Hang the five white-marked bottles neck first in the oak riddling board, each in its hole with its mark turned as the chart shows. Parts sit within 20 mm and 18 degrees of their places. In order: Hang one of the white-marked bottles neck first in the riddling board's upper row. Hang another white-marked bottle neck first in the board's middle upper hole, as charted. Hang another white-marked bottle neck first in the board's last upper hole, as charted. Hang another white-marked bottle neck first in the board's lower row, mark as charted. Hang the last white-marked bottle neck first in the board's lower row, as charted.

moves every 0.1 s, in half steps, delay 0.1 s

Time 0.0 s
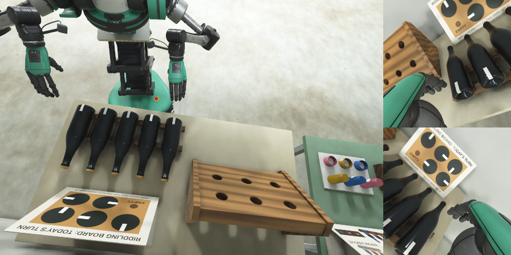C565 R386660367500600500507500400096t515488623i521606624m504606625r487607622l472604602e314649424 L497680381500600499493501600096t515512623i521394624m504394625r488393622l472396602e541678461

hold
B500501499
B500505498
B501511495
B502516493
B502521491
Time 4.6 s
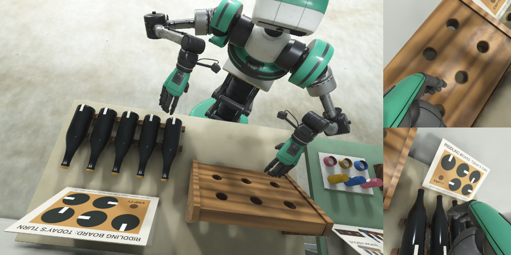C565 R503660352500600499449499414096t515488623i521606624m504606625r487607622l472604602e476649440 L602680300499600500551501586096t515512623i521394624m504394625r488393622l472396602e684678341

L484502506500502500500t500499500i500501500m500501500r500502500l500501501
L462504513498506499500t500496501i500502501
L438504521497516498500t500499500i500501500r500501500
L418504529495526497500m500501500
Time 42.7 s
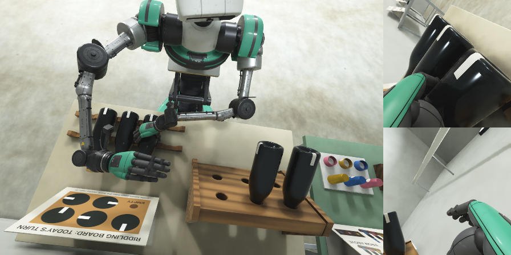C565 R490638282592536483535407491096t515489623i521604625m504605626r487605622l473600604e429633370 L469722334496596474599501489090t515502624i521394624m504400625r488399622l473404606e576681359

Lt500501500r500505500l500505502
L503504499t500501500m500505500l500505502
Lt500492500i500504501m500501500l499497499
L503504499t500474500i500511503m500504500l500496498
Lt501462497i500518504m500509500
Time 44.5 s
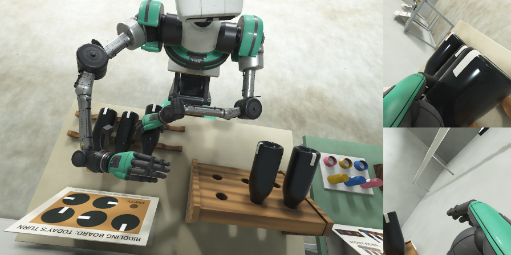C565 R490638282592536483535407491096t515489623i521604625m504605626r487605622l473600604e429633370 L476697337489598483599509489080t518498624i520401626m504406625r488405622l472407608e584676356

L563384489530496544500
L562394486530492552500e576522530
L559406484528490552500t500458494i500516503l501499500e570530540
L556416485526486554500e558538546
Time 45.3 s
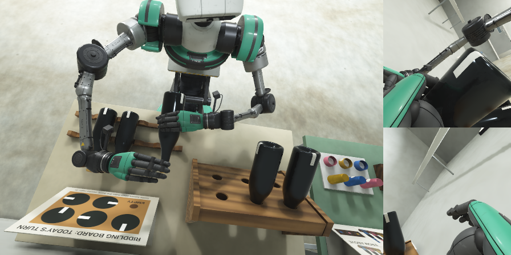C565 R490638281592536483535407491096t515489623i521604625m504605626r487605622l473600604e429633370 L498663331425565509566573520081t516499624i520400626m503407625r487405622l473406607e609690374

L554436483524476550500e518542560
L554438483524476550500e510540560
L554440483523474549500e506538559
L554444483523470549500t504457494m501511499r500504500l499500500e503534557
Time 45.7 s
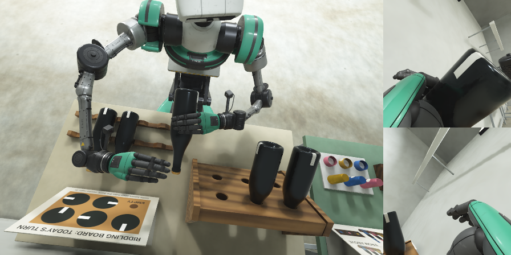C565 R490638282592536483535407491096t515489623i521604625m504605626r487605622l473600604e429633370 L509650326406533502530585544081t515499624i520400626m503407625r487405622l473406607e611699387

L552446484523470549500e502528554
L552450484521468548500e502520547
L549452485519466547500e524500533
L545456487514468543500t506457494r501505500e562466505
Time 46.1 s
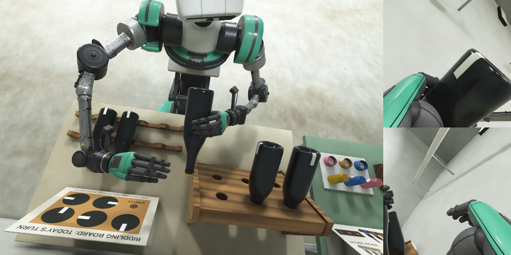C565 R490638282592536483535407491096t515489623i521604625m504605626r487605622l473600604e429633370 L520640321402500481489579560081t514499624i520400626m503407625r487405622l472406607e613704397

L542460487511470541500e564454490
L544468484511466541500e527482496
L543472486509462544500e477520506
L541474486508462546500e443542510
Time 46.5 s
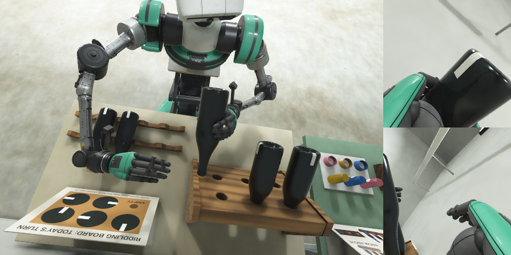C565 R491638281592536483535407491096t515489623i521604625m504605626r487605622l473600604e429633370 L531633316414473457450564558081t515499624i520400626m503407625r487406621l472406607e617701398

L536474486506462545500e422548505
L533480486506462545500t508457494m500511499r500506501e408544504
L531484487505462547500e399538500
L531490487503460545500e395528495
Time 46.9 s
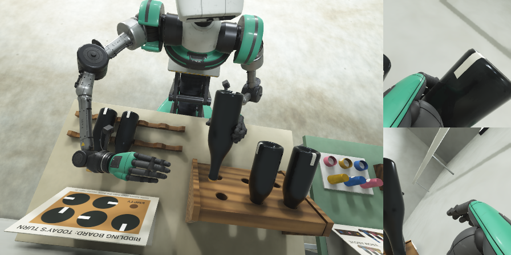C565 R490638281592536483535407491096t515489623i521604625m504605626r487605622l473600604e429633370 L540630312443451434418538542081t515499624i519400626m503407625r486406622l472406607e599710399

L529496486503460545500e411516481
L527510485504464544500e439500466
L527524485504466541500t502457494i501519503m502511499r501505500e463492461
L522540488503474528500e493490467
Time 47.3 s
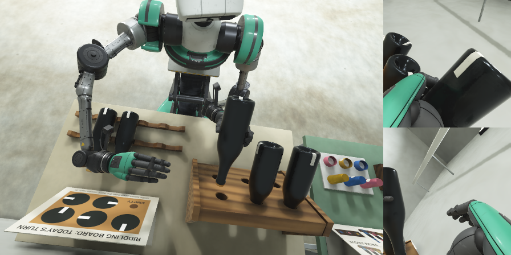C565 R490638281592536483535407491096t515489623i521604625m504605626r487605622l473600604e429633370 L549634307481441421402507518080t514499624i519400626m503407625r486406622l472406607e586711395

L512544493501484517500e515490474
L504534498e517494485
L500516500499498502500e509498497
L499502502e502500501
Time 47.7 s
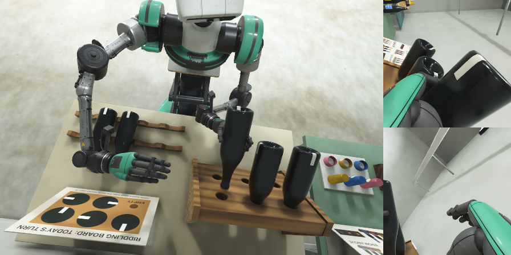C565 R491638281592536483535407491096t515489623i521604625m504605626r487605622l473600604e429633370 L552644306492441420401499511080t510498624i519400626m503406625r486404621l472404607e589710392

L497492501500500500500e498498499
Le499498497
hold
hold
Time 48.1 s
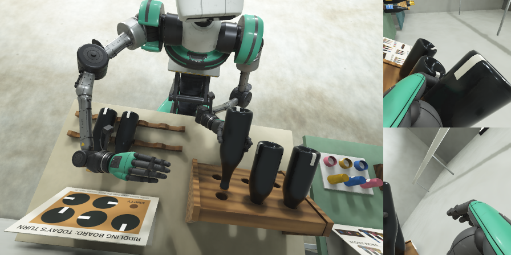C565 R490638281592536483535407491096t515489623i521604625m504605626r487605622l473600604e429633370 L552644306492441420401499511080t510498624i519400626m503406625r486404621l472404607e589709392

hold
L498490499497500501500
L497492493494502501500
L495494489493504503500
L496496485493504503500
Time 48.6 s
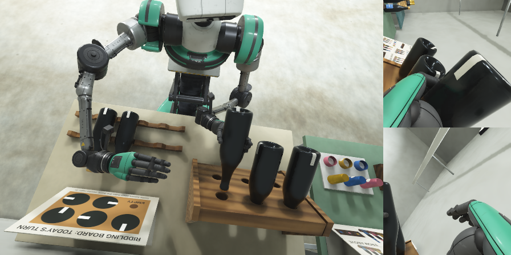C565 R491638282592536483535407491096t515489623i521604625m504605626r487605622l473600604e429633370 L551644305492439422401498512080t510498624i519400626m503406625r486404621l472404607e588709391

L495498479493504503500
L496506473
L496512471499500502500
L495518468e495494482
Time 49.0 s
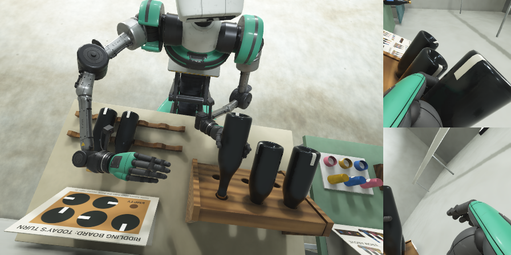C565 R491638281592536483535407491096t515489623i521604625m504605626r487605622l473600604e429633370 L550646300491435424401497514080t511498624i519400626m503406625r486404621l472404607e587708388

L496520466e505488474
L497520464e510482471
L497518464e502484475
L496518466e493488481
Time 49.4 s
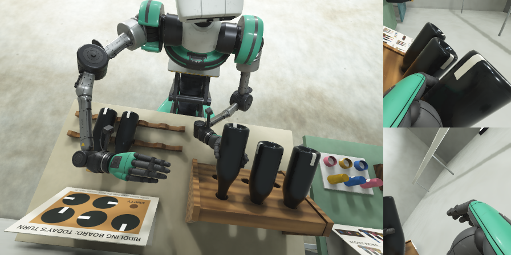C565 R490638281592536483535407491096t515489623i521604625m504605626r487605622l473600604e429633370 L549653292492435424401497514080t510498624i519400626m503406625r486404621l472404607e587705383

L494516469e490492486
L495510475e491494489
L498506482e494494491
L498500489
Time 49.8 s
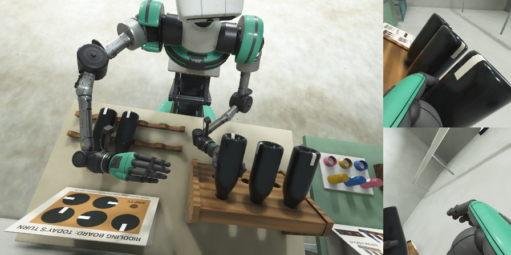C565 R490638281592536483535407491096t515489623i521604625m504605626r487605622l473600604e429633370 L549658286492435424401497514080t510498624i519400626m503406625r486404621l472404607e585704380

L499494494
hold
hold
hold
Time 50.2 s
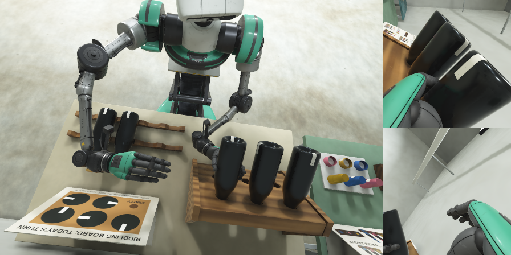C565 R491638282592536483535407491096t515489623i521604625m504605626r487605622l473600604e429633370 L549658285492435424401497514080t511498624i520400626m504406625r487404621l472404607e585703380

hold
L500492500
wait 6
Lt505458494r501506501
Lt504461495i500518503
L501498503t502481500i500508502m500505500r500503500l500501500
Lt501500500i500500501m500500501r499500500l500499500
Lt500501500i500499500m500499500r500499500l500501500
Lt500501500m500499500r500498500l500498499
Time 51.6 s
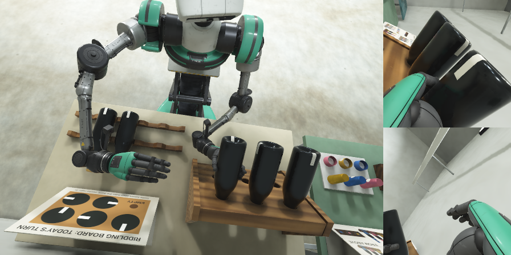C565 R490638282592536483535407491096t515489623i521604625m504605626r487605622l473600604e429633370 L549659285492435424401497514083t511499624i519398625m503405625r486403621l472404606e585704380

Lt501501500i501500500m500498499r500498500l501500500
Lt501502500i501500500m500497500r500497500l501498500
Lt503509500m500492500r501492500l500493497
Lt505511499i502499500m501492500r501494500l499492496
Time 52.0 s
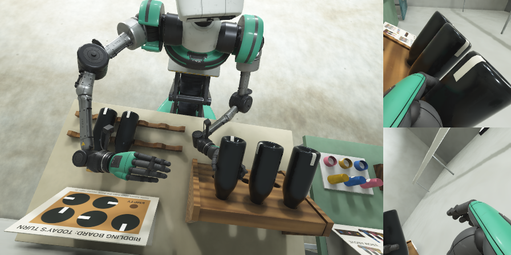C565 R491638282592536483535407491096t515489623i521604625m504605626r487605622l473600604e429633370 L549658285492435424401497514090t510504623i520396625m503402625r486400621l473402606e585704380

Lt506509498r501496500l499494497
Lt506504498i502498499
Lt501499500i501499500
Lt499497501l500501500
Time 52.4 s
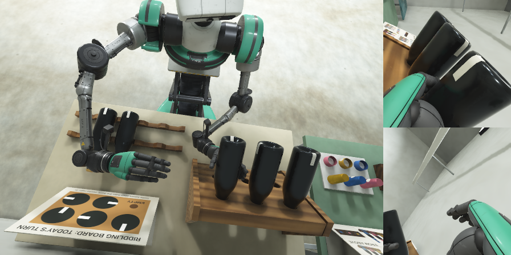C565 R490638282592536483535407491096t515489623i521604625m504605626r487605622l473600604e429633370 L549658285492435424401497514096t517514622i521394624m504395625r487394621l472396602e585704380

Lt498497502
hold
Ll500501501
hold
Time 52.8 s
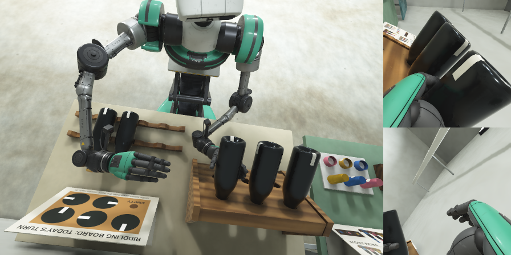C565 R490638282592536483535407491096t515489623i521604625m504605626r487605622l473600604e429633370 L549658285492435424401497514096t515511623i522393624m504395625r487394621l472397602e585704380

hold
Li500501500l500499500
hold
Li499500500
hold
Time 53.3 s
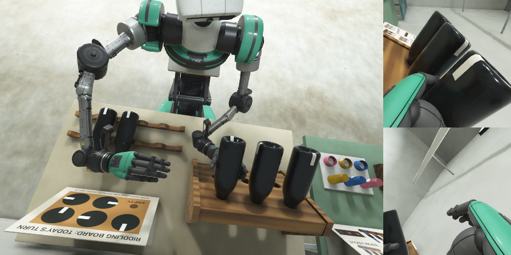C565 R490638282592536483535407491096t515489623i521604625m504605626r487605622l473600604e429633370 L549658285492435424401497514096t515511623i521394624m504395625r487394621l473398604e585704380

hold
hold
hold
Lt500499500
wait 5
L500500507
L502502516
L503496531
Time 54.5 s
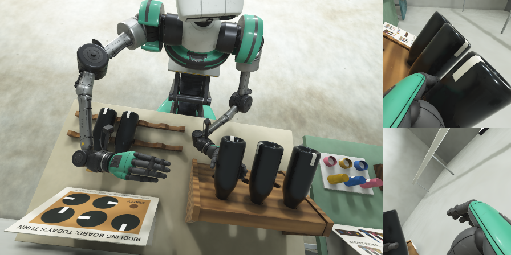C565 R490638282592536483535407491096t515489623i521604625m504605626r487605622l473600604e429633370 L549659286492435424401497514096t515510623i521394624m504395625r487394621l473398603e586704381

L505488547
L503492567499500497500i500501500
L498504585497502493500e538518547
L480520595495508482500e554514548
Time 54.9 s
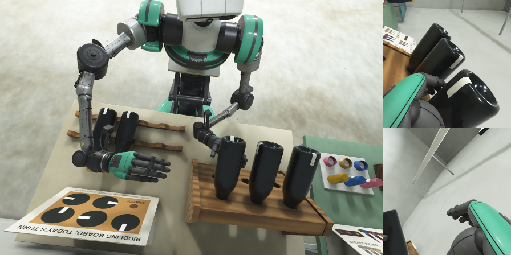C565 R490638282592536483535407491096t515489623i521604625m504605626r487605622l473600604e429633370 L549658300490436424401499514096t515510623i521395624m504395625r487394621l473398603e591708389

L458532595490516464500
L443536582486522452500
L436530563485526447500
L435526550485526444500
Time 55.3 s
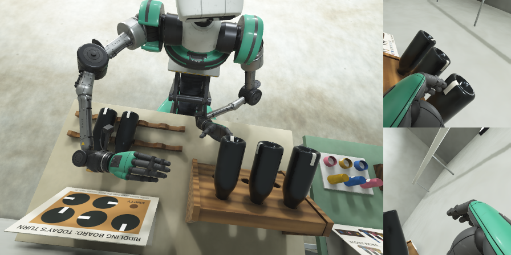C565 R490638282592536483535407491096t515489623i521604625m504605626r487605622l473600604e429633370 L537664318460438433409530527096t515510623i521395624m504395625r487394621l473398603e605707396

L432524544483526443500
L429522537481526442500e548466479
L426520535481524442500e541464472
L424520531482522440500
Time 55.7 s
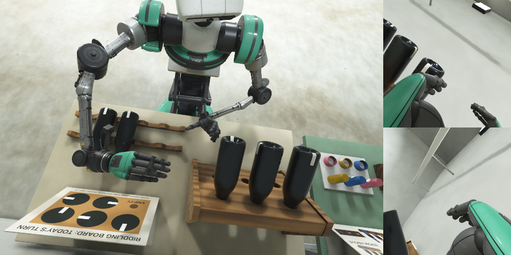C565 R490638282592536483535407491096t515489623i521604625m504605626r487605622l473600604e429633370 L521669327426455450435567535096t515510623i521395624m504395625r487394621l473398603e614701393

L421520529484522438500
L417520526485522440500
L417518524485520440500
L416518521485520440500
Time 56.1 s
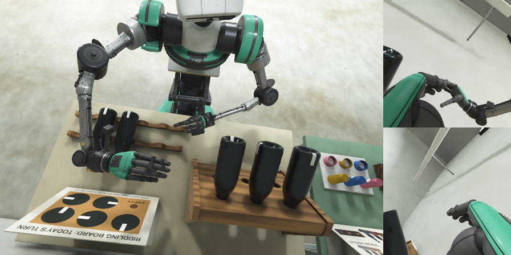C565 R490638282592536483535407491096t515489623i521604625m504605626r487605622l473600604e429633370 L503675333407486466475591532096t515510623i521395624m504395625r487394621l473398603e618696387

L417518519486520438500
L417516516486518438500e490472454
L418516515486518438500e477476451
L419516513486518438500e462488456
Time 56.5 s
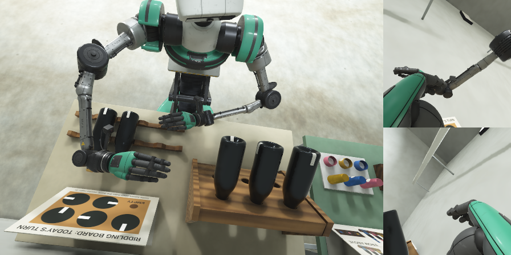C565 R490638282592536483535407491096t515489623i521604625m504605626r487605622l473600604e429633370 L485680338406525478520595523096t515510623i521395624m504395625r487394621l473398603e615691378

L420516511486516438500
L422516508485516440500
L426516506485514440500e416500456
L428516503484512438500e408486450
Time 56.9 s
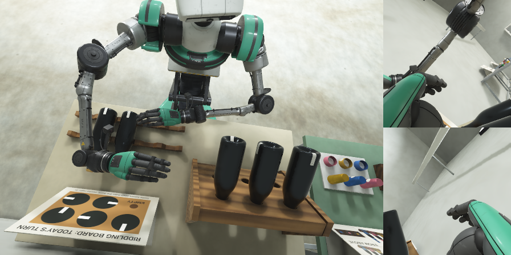C565 R490638282592536483535407491096t515489623i521604625m504605626r487605622l473600604e429633370 L469685341423562483561579508096t515510623i521395624m504395625r487394621l473398603e601691370

L430518501484512438500
L429520498486512438500
L427524497486510438500
L431530492486510445500
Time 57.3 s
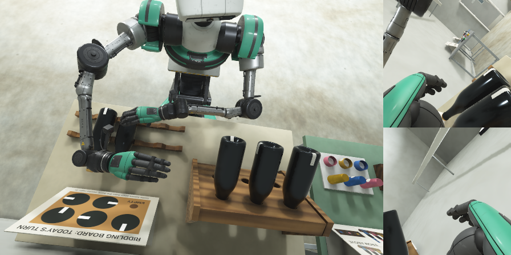C565 R490638282592536483535407491096t515489623i521604625m504605626r487605622l473600604e429633370 L455691341456587481589544494096t515510623i521395624m504395625r487394621l473398603e579679357

L437536487491510453500
L456536483495508468500e427444487
L480528484497504486500e467462492
L496516485498500496500e492484494
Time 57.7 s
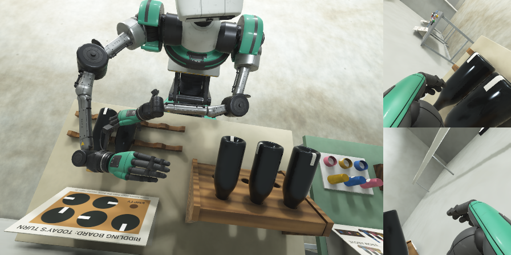C565 R490638282592536483535407491096t515489623i521604625m504605626r487605622l473600604e429633370 L446699338477595478597521487096t515510623i521395624m504395625r487394621l473398603e563668354

Le498496499
hold
hold
hold
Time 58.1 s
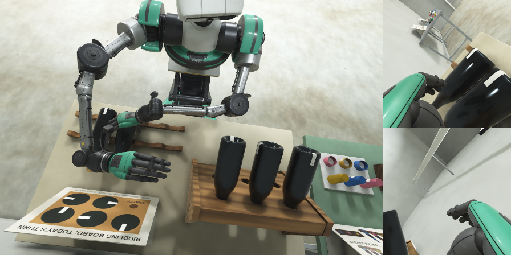C565 R490638282592536483535407491096t515489623i521604625m504605626r487605622l473600604e429633370 L446700337477595478597521487096t515510623i521395624m504395625r487394621l473398603e563668354

L500500500
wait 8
L497510501e501498498
L494522501e498496499
L492540502499498502500e497490498
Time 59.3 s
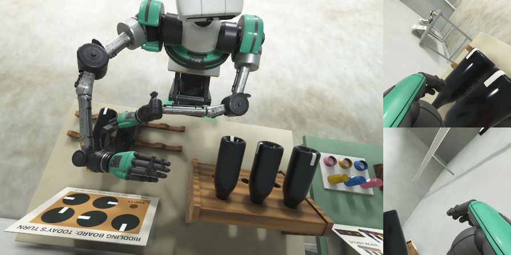C565 R490638282592536483535407491096t515489623i521604625m504605626r487605622l473600604e429633370 L445701337477595478597521487096t515510623i521395624m504395625r487394621l473398603e563668354

L487552501e492486497
L487560501e488502504
L487558501500498500500e484518509
L489552502e485522512
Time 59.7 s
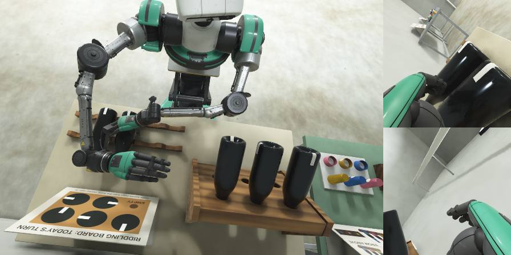C565 R490638282592536483535407491096t515489623i521604625m504605626r487605622l473600604e429633370 L443713337477594477597521488096t515510623i521395624m504395625r487394621l473398603e560668355

L493544503
L493530503
L496518502
L499508502
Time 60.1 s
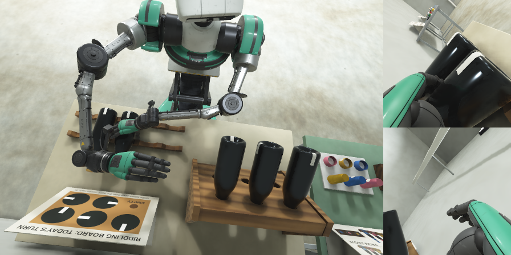C565 R490638282592536483535407491096t515489623i521604625m504605626r487605622l473600604e429633370 L441721338477594477597521489096t515510623i521395624m504395625r487394621l473398603e558671357

hold
hold
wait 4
L500502500t500497501i500503501m500502500r500502500l499501501
Lt500491501i500509501m500506500r500505500l500504502
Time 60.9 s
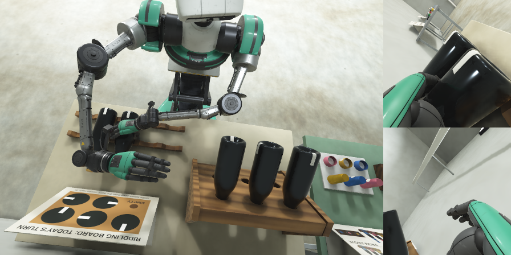C565 R490638282592536483535407491096t515489623i521604625m504605626r487605622l473600604e429633370 L441722338477594477597521489096t515510623i521395624m504395625r487395621l472398604e558671357

L498502499i500509501r500505500l500504502
L498502499t500494500i500501500m500506500r500505500
L500502500t500495500m500506500r500506500
L500502500t500499500m500506500r500506500
